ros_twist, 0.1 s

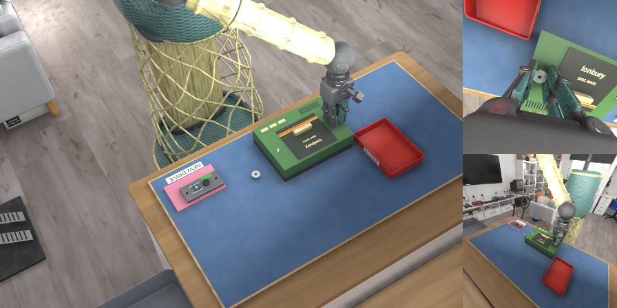R 760 97 101, 0 -1 -100, 3 -100 1, 21. Camera 1656 -651 1429, -56 25 -79, 51 85 -9

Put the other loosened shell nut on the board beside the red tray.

twist: {linear: {x: -0.001, y: -0.001, z: 0.012}, angular: {x: -0.06, y: -0.01, z: 2.14}}
gripper: {position: 0.014}
